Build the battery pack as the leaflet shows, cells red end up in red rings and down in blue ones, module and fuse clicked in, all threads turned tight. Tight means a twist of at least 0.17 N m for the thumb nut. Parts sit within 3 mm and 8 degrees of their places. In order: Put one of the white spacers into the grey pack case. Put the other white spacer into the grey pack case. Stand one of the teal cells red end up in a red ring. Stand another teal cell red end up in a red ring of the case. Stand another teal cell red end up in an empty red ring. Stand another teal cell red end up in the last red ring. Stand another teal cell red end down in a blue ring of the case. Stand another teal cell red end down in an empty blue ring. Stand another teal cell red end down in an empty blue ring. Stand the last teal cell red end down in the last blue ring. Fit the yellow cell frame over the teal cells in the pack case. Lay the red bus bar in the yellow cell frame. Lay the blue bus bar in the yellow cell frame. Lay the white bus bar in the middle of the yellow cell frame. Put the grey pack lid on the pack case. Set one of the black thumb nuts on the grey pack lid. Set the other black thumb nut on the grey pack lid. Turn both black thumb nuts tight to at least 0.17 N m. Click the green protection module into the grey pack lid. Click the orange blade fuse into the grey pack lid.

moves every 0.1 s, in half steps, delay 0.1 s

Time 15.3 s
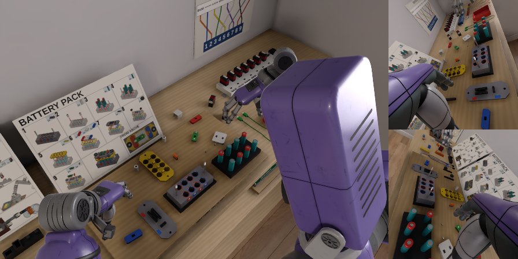C547 R546673427500600500404500471096t515488623i521606624m504606625r487607622e621664405 L456673337500600500471500404096t515512623i523394624m506394625r490460568e460667256

L500504512500498500500t500493501i500511501m500508500
L500510526500496500500t500489501i501514501m500512500
L500522554500490500500t500487501i501512500m500512500
L500530578500484500500t500488500i500511500m500512500
L500538596500480500500t500488500i500511500m500512500
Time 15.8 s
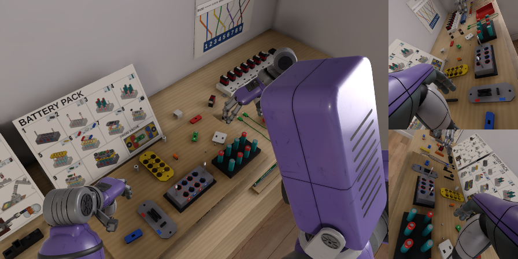C547 R546673427500600500404500471096t515488623i521606624m504606625r487607622e621664405 L456676345500600500476500403075t515499625i524411626m506407625r490460566e460669264

L500540602500478500500t500488500i500511500m500512500
L500540604502478500500t500488500i500512500m500512500
L500542606502476502500t500490500i500512500m500512500
L500542606502476502500t500490500m500512500
L500540604502478502500t500491500i500506500m500505500
